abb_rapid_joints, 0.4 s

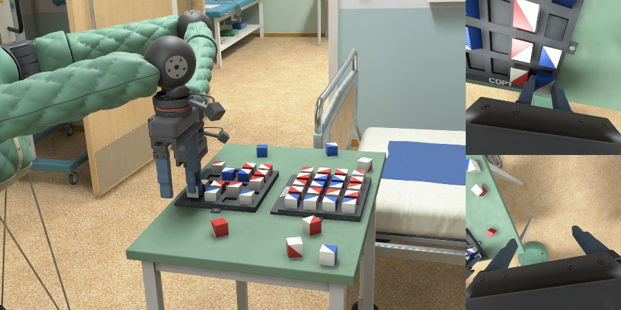R joints 101 52 -88 89 -84 100 -142, 847 -374 270, 0 0 -100, 0 -100 0, 110. L joints 99 37 -107 114 91 -76 76, 683 79 49, 0 0 -100, 0 -100 0, 31. Torso joints 538. Camera 1277 -1334 695, -30 89 -35, 95 30 -5
T_ROB_R: MoveAbsJ [100.5,52.0,-88.1,89.5,-83.9,99.8,-141.9], vmax, fine, tool0;
T_ROB_R: g_MoveTo 110.0;
T_ROB_L: MoveAbsJ [98.6,37.2,-107.5,114.3,90.7,-75.8,76.3], vmax, fine, tool0;
T_ROB_L: g_MoveTo 30.9;
Set_torso [537.8];

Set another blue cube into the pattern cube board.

T_ROB_R: MoveAbsJ [100.5,52.0,-88.2,89.5,-84.0,99.8,-141.9], vmax, fine, tool0;
T_ROB_L: MoveAbsJ [97.8,37.0,-108.0,114.0,89.8,-75.1,76.4], vmax, fine, tool0;
T_ROB_L: g_MoveTo 21.1;
